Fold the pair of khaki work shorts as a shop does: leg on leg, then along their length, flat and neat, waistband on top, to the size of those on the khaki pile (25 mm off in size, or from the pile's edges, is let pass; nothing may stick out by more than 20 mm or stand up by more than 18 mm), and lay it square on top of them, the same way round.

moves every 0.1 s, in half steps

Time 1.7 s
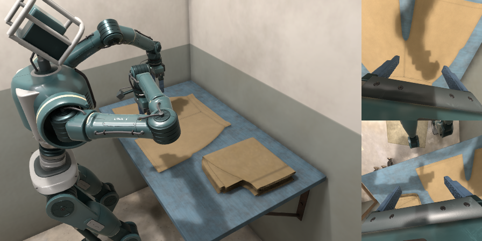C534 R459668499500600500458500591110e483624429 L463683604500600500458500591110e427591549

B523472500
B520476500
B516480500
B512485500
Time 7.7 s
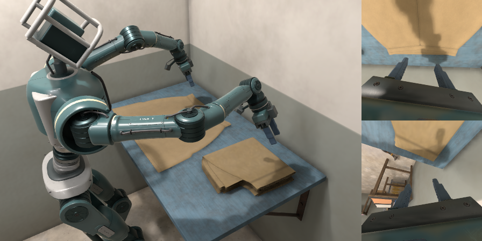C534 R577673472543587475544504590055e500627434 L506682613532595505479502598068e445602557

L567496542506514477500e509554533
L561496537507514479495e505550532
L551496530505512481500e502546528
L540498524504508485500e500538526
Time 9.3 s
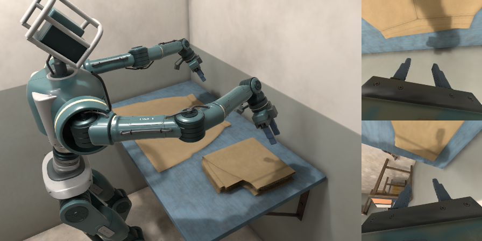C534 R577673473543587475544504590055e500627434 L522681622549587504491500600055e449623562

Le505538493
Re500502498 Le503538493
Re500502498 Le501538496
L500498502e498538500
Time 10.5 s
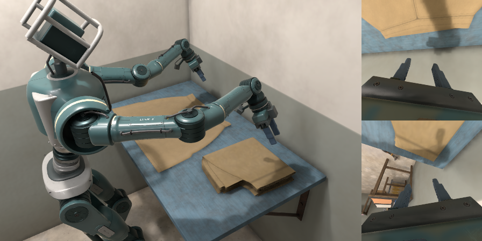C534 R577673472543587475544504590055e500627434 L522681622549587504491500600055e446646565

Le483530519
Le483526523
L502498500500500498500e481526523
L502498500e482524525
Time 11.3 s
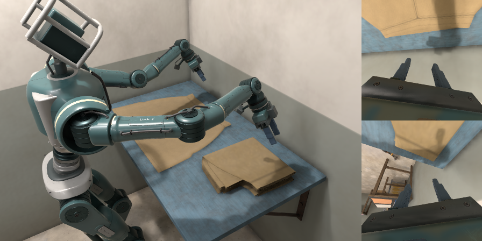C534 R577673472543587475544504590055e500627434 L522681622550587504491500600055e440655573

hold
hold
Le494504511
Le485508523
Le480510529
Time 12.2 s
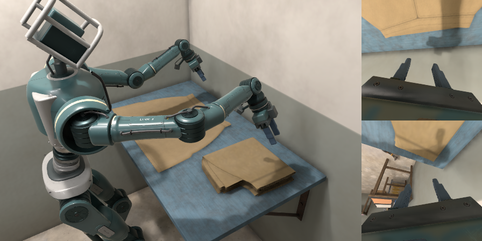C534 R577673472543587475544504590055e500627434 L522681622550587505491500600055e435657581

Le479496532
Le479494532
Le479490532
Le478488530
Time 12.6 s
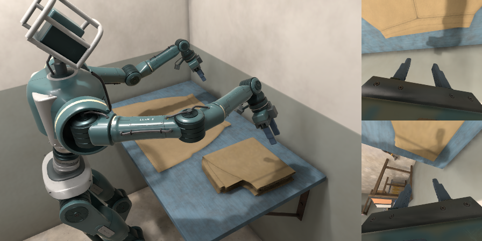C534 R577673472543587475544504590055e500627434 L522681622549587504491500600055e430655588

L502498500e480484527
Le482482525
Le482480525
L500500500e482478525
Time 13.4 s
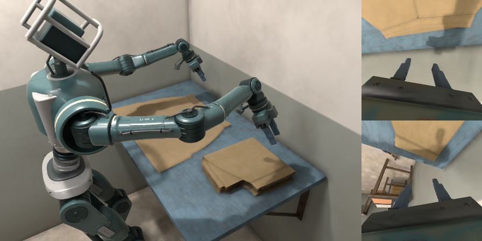C534 R577673472543587475544504590055e500627434 L523681622550587505491500600055e424647598

Le488470516
Le490470514
Le492468511
Le496464511
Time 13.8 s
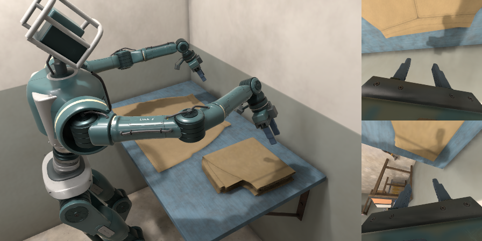C534 R577673472543587475544504590055e500627434 L522681622549587505491500600055e422640601

L496500488500502502500
L491498471501506504500
L487496454499510508500
L483494442500512510500
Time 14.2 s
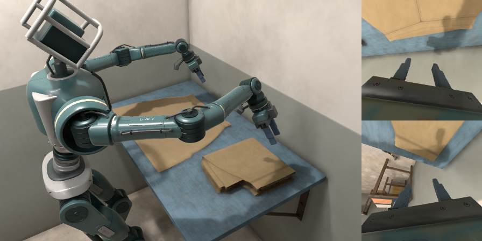C534 R577673472543587475544504590055e500627434 L521681617547588503495499600055e421638603

L479492430502512512500
L476492423502514514500
L474492415501516516500
L473492407501518518500
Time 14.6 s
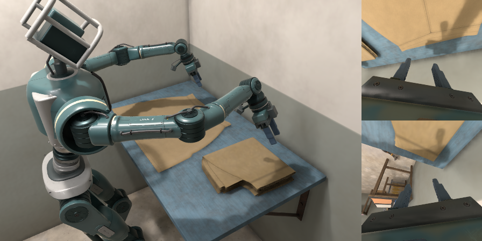C534 R577673472543587475544504590055e500627434 L516679602539592500505498600055e419637604

L472490401501518520500e511482492
L470490397501520520500
L468490398501520520500
L469490395501520518500
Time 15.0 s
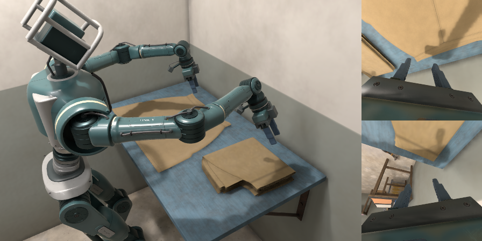C534 R577673472543587475544504590055e500628434 L509677581525597497519498598055e423634602

L470490397501518518500
L470490399501518518500
L471490405501518518500e532480471
L472490413501518518500e532476469
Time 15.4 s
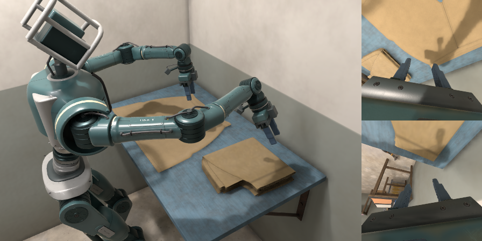C534 R577673472543587475544504590055e500628434 L503675560512599496532500595055e429631596

L475490421501516516500
L476494427500514514500
L480494436502512512500
L484492448502510510500
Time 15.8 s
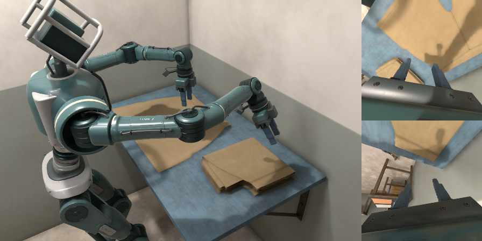C534 R577673472543587475544504590055e500627434 L497673545502600497541502591055e435629590

L490494463501506506500
L495498483
L499500496498502502500
hold
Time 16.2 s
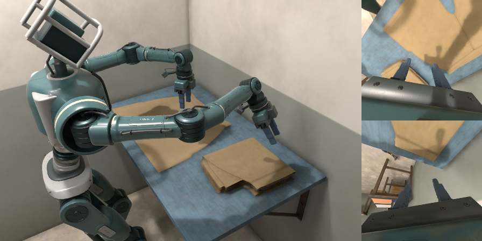C534 R577673472543587475544504590055e500627434 L496673540498600497544503590055e437629587

L500500500500500500500
B500500502
B500500509
B501501518
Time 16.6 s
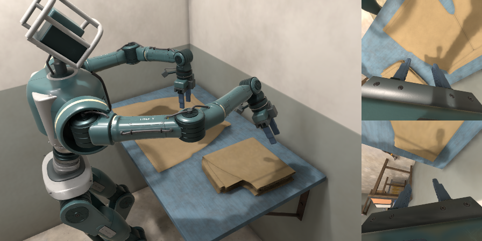C534 R578673474544587476543504590055e500627435 L495673541498600497543503590055e436629587

B501501528
B502501538
B502501547
B502501555
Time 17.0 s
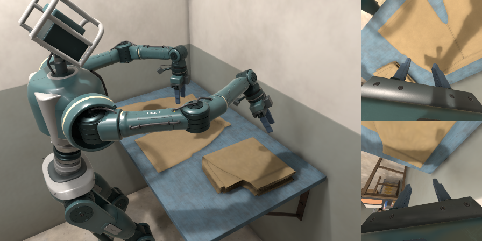C534 R578673494546587480533504594055e505627448 L489673553499600497534503594055e426629593

B503502562
B503502569
B503502575
B503502579
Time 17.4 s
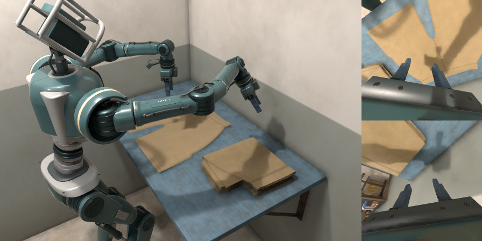C534 R573673533549587490514504599055e511627473 L475673573499600497515503599055e405629599

B504502582
B504502583
B504502585
B503502584
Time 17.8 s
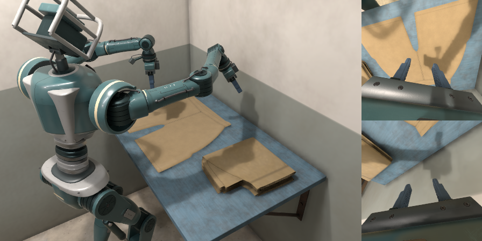C534 R557673578550587501490504599055e511627504 L452673593500600497491503599055e378629602

B503502583
B503502580
B504502576
B504502570
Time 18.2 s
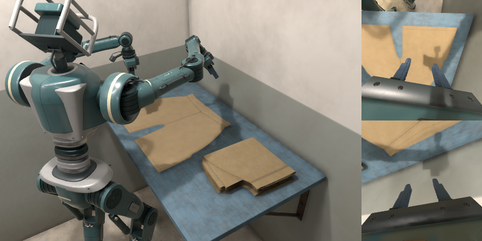C534 R532673616548587513468504594055e504627534 L426673606501600497468503595055e351629598

B503502564
B502502558
B502501551
B502501542
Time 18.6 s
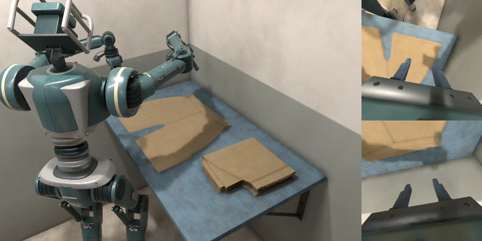C534 R507673640545587521452504588055e494627555 L405673612502600497452503588055e333629591

B502501532
B501501522
B500500512
hold
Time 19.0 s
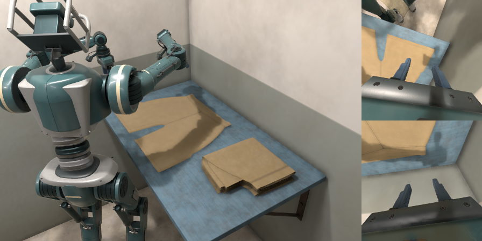C534 R496673649544587524446504584055e489627562 L396673614502600497446503584055e326629588

hold
hold
hold
hold
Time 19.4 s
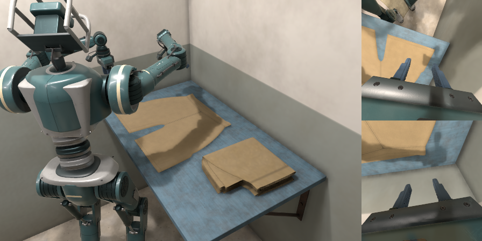C534 R496673649543587524446504584055e489627562 L396673614502600497446503584055e326629588

R500506500e500506500 L500506500e500506500
R500520500e500520500 L500520500e500520500
R500536500e500534500 L500536500e500536500
R500546500e500544500 L500546500e500544500
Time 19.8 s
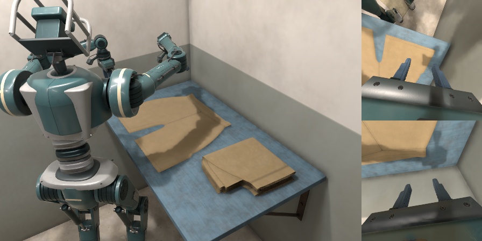C534 R496678649543587524446504584055e489631562 L396678614502600497446503584055e326633588

R500556500e500550500 L500554500e500550500
R500554500e500550500 L500554500e500550500
R500548500e500546500 L500548500e500548500
R500540500e500542500 L500542500e500542500
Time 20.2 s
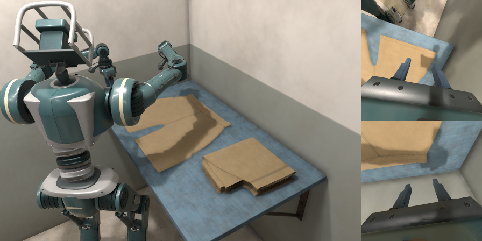C534 R496689649543587524446504584055e489641562 L396689614502600497446503584055e326643588

R500542500e500544500 L500544500e500544500
R500546500e500548500 L500548500e500548500
R500548500e500548500 L500548500e500548500
R500544500e500544500 L500544500e500544500
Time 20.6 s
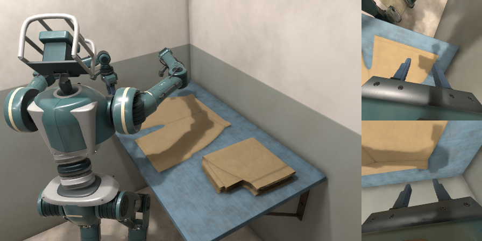C534 R496699649543587524446504584055e489651562 L396699614502600497446503584055e326652588

R500540500e500542500 L500540500e500542500
R500532500e500538500 L500532500e500538500
R500520500e500526500 L500518500e500524500
hold
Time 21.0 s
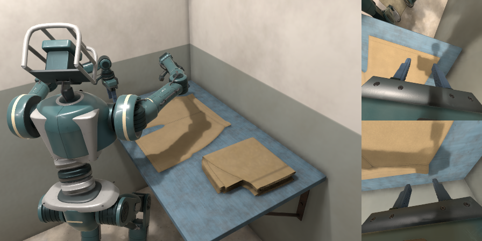C534 R496704649543587524446504584055e489658562 L396704614502600497446503584055e326660588

hold
hold
hold
hold
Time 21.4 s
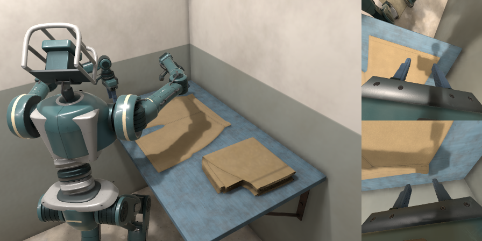C534 R496704649543587524446504584055e489658562 L396704614502600497446503584055e326660588

R505506505 L499506508
R509512509500502500500 L499512518500502500500
R512518512500504500500 L498518527
R515520516500504498500 L497520531500504500500
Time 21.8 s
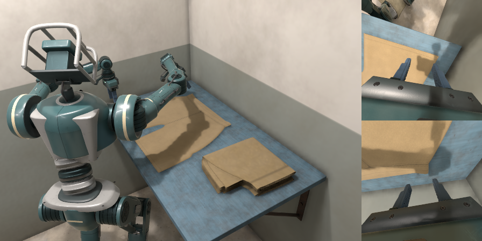C534 R498707651544587524447504585055e487659564 L396706618502600497447503584055e327661588

R515524516500504498500 L497524533
R515528516 L497528533498504498500
R515530516500504500500 L499532531498504498500
R512530512498506498500 L496534527500504500500
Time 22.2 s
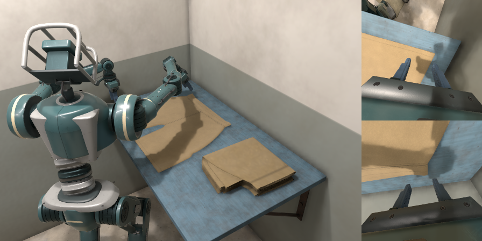C534 R502713654545587522450504586055e482662567 L396712624502600496449505586055e330663588

R509532509 L497538521500506500500
R507534507500504498500 L497538517
R507534503 L498538512
R502534502 L497538507500502500500
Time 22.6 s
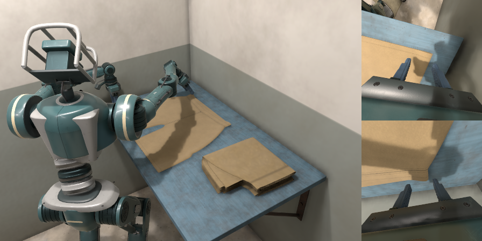C534 R503720655546586520452506588055e476666569 L395720628502600495451505587055e332667587

R502530502 L499536504
R500528502 L498532502
R500524500 L498528502
R502520500 L500522500
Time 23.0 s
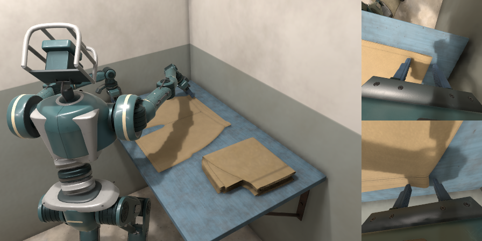C534 R503725655546586520452506588055e474669570 L395726628502600495452505588055e332671587

R500512500 L502514500
hold
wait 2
R500502500 L500502500
R500506500 L500506500
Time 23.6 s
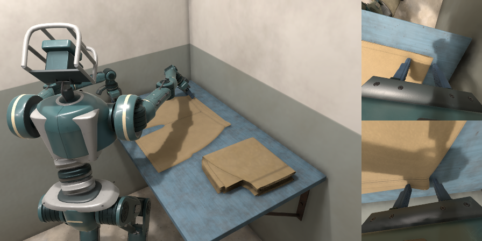C534 R503726655546586520452505588055e473669570 L395728628502600495452505588055e332671587

R500508500 L500508500
R500508500 L500506500
hold
hold
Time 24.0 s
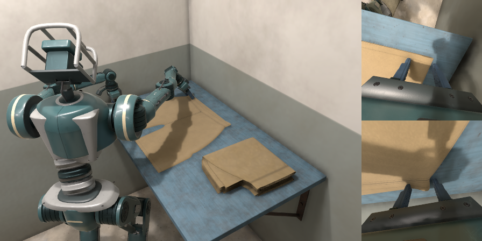C534 R503727655546586520452505588055e472670570 L395728628502600496452505588055e332672587

R502504498500500500493 L502506498500500500493
R503504495500500500486 L503504493500500500486
R505504491 L504504489
R506502489498500500490 L505504491498500498490
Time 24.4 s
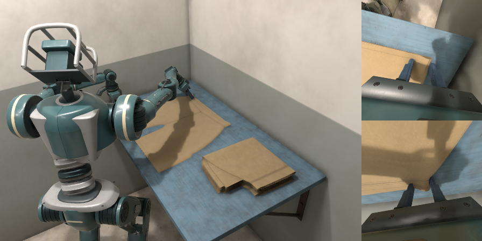C534 R504728654547586520452505588037e475670569 L396729627502600496452505588037e332672587

R507502491 L505504491498500500490
R505502493500500502490 L503504493500500500493
R505502493500500502490 L505502491
R505502493500500500493 L503504493500500500493
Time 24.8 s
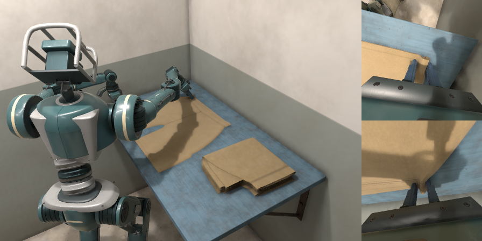C534 R505727652546586520452505587020e479670567 L397728625503600496452505588021e332672587

R505502493 L503504493
R505504493500500500494 L503502493500498500494
R505504493 L503502493e498494502
R505504493500500500494 L503504493500500500493
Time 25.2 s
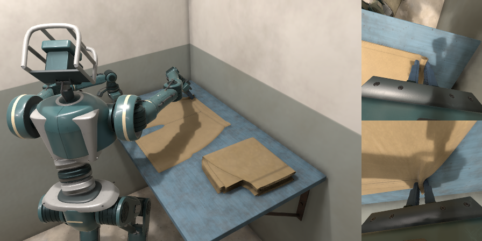C534 R505727651546586521452505587010e482669566 L397728624503600496452505588012e332672587

R507504493498500500494 L503502493498500500493
R507506491 L503506491498500500495
L503508495
hold
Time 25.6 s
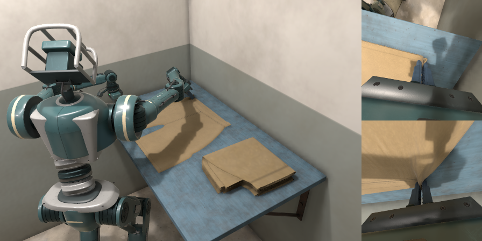C534 R506727650546586520452505587006e484669565 L398728623503600495452505588004e331671587

hold
hold
L500506498500500502490
hold
hold
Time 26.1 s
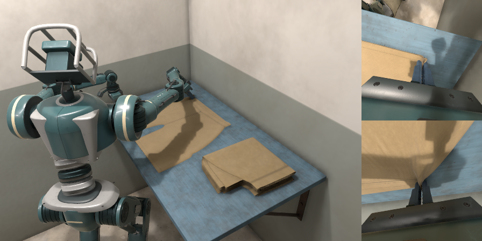C534 R506727650546586520452505587006e484669565 L398728623502600496452505588004e331671587

R502504500500500500500 L500506500498500500500
hold
hold
R502498500500500502500 L502496498
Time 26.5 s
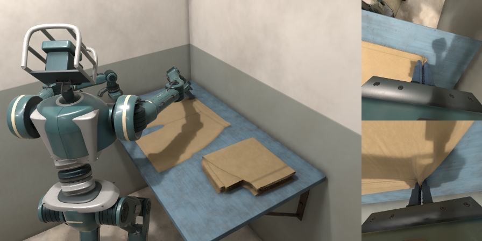C534 R506727650546586520452505587006e484669565 L398728623503600495452505588004e332671587

R504492497502500502500 L503486495
R503486495504500501500 L503474495502500502500
R503482493504500501500 L503466493
R501478494505500503500 L503462493
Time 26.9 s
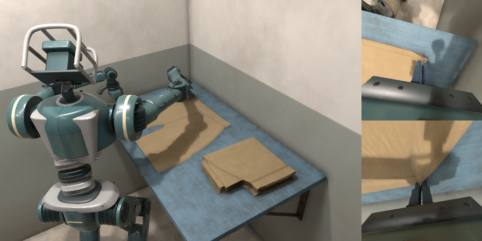C534 R506724649545586523452502587006e488668563 L399723621502600496452504588004e332669587

R503478495507500503500 L507460493
R503476493507500505500 L507458491502500502500
R505476491507500505500 L508454489
R507476491507502505500 L508450487502500502500
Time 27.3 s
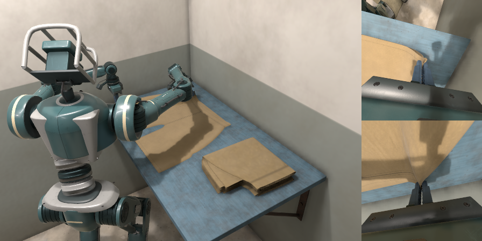C534 R507719647542587527452496588006e493666559 L400713619501600498452503588004e332665588

R505476491509500505500 L510448486
R504474489509500505500 L512448484502500502500e506468501
R506474487509500505500 L513446482e506464499
R508474487509500505500 L515444479502500502500
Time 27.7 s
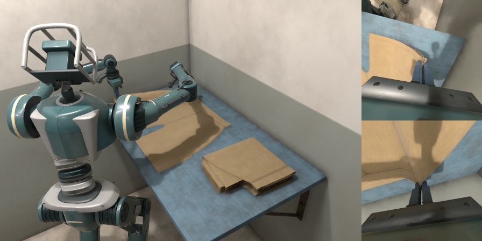C534 R508713645540586532452489587006e499664554 L403702616500600499452501588004e333659588

R508478487509500507500 L517446477
R508476485511500506500 L518446475
R509478482511500506500 L518448471
R509478482511500506500 L519448469
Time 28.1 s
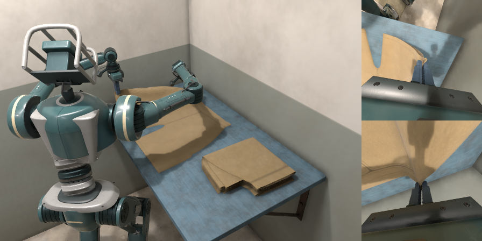C534 R510709641536585539453481586006e505663548 L406691610500600499452501588004e336653587

R509480482513500508500 L521448464e513458494
R511482480513500508500 L521452464e513450492
R513484478511500508500 L522454462e515458492
R511486480511500506500 L524460460e519470493
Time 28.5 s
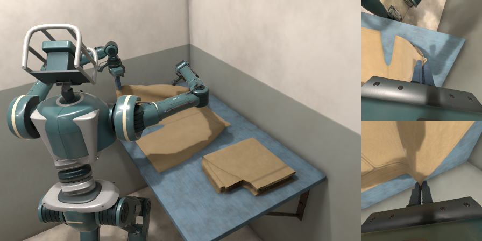C534 R512705637531583547454470584006e511662540 L411681602500600500452500588004e339645586

R511488480511500506500 L524462462e519468491
R511490480511500506500 L522466462e514460488
R513492478509500507500 L522470462e512466488
R511494478509498505500 L522474462
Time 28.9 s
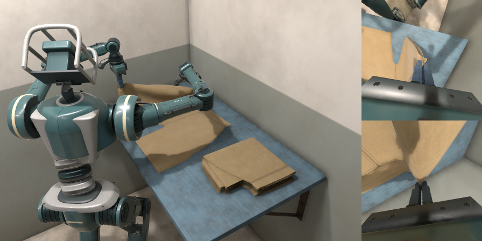C534 R515702633528580553456462581006e516662532 L415675594500600500452500588004e342638584

R511494478509500505500 L522476462
R511494480509500505500 L521478464
R511494480507500505500 L519480467
R509496480507500505500 L519484469
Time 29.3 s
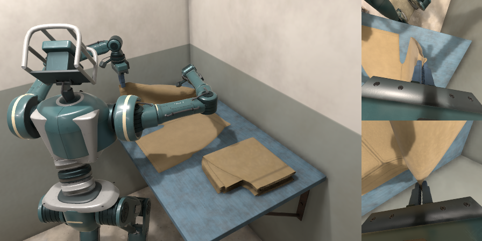C534 R517701628525578558457456579006e519662525 L420670587500600500452500588004e346635582

R509498482507500505500 L518488471
R508498487507500503500 L516490473
R508500487504500501500 L513490478
R503500491502500502500 L506494487
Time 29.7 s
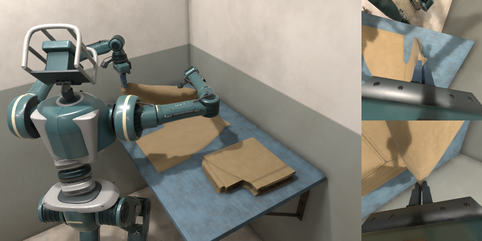C534 R518701625524576561458452577005e520663519 L423668582500600500452500588004e350633581

hold
hold
R500500502
hold
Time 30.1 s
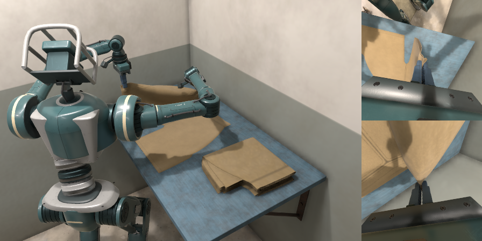C534 R519701625524576561458452577005e521663519 L423668582500600499452500588004e350633581

L500498500
hold
hold
hold
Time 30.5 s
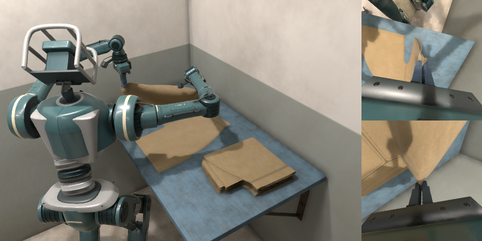C534 R519701625524576561458452577005e521663519 L423668582500600499452500588004e350633581

hold
hold
hold
B499499500
B493495500
